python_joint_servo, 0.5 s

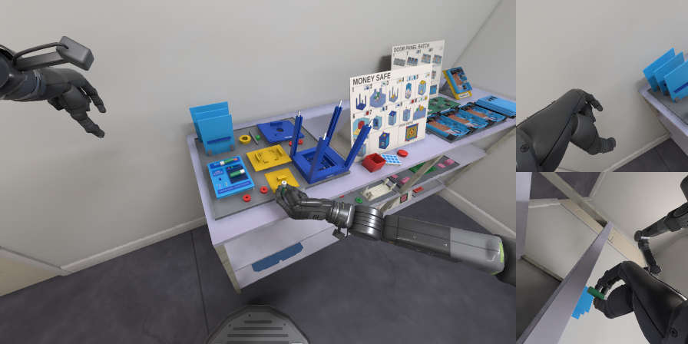R joints 68 62 -92 118 -139 -19 111, 476 -80 53, 87 50 -1, -50 87 -1, 10, tips 15 34 124, 23 59 126, 6 58 125, -10 42 57, -22 42 51. L joints 101 67 -56 119 59 -99 59, 500 347 274, 25 9 -97, -91 -32 -26, 39, tips 15 -10 125, 15 -84 126, 6 -44 74, -10 -40 66, -22 -39 60. Torso joints 189. Base. Head 0 38. Camera 155 0 472, 68 0 -73, 0 -100 0
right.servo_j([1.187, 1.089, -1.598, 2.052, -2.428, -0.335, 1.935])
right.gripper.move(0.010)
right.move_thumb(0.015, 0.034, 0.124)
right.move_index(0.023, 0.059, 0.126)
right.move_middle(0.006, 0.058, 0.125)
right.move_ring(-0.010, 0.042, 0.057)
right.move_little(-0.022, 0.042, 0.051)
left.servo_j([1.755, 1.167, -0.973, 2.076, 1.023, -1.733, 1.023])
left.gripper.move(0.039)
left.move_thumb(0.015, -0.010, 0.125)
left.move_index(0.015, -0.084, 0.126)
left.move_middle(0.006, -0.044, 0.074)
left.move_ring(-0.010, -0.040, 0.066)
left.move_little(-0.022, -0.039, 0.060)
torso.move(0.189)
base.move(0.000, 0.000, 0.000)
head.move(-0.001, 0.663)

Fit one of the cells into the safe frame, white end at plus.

right.servo_j([1.232, 1.055, -1.609, 2.017, -2.428, -0.325, 1.969])
right.gripper.move(0.000)
right.move_thumb(0.016, 0.042, 0.121)
right.move_index(0.023, 0.054, 0.124)
right.move_middle(0.006, 0.054, 0.123)
right.move_ring(-0.010, 0.043, 0.056)
right.move_little(-0.021, 0.041, 0.052)
left.gripper.move(0.038)
left.move_index(0.015, -0.084, 0.125)
left.move_little(-0.021, -0.039, 0.060)
